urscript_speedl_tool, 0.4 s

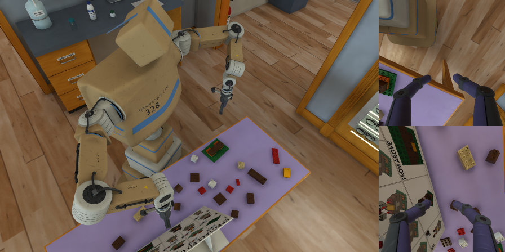R -80 1020 290, 0 100 1, -30 0 95, 43, tips 0 -30 146, 0 30 147. L 218 1054 911, 0 100 0, 39 0 92, 43, tips 0 31 146, 0 -29 147. Base. Camera 1861, 2 80 60, 100 -2 0

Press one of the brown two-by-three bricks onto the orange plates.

speedl(in_tool([-0.002, 0.003, -0.002, 0.00, 0.00, 0.00]), a=5) # right
rq_move(166) # right
set_thumb([0.000, 0.000, 0.000]) # right
set_index([0.000, 0.000, 0.000]) # right
speedl(in_tool([0.000, 0.003, 0.001, 0.00, 0.00, 0.00]), a=5) # left
rq_move(166) # left
set_thumb([0.000, 0.000, 0.000]) # left
set_index([0.000, 0.000, 0.000]) # left
set_base([0.090, 0.201, 0.562])
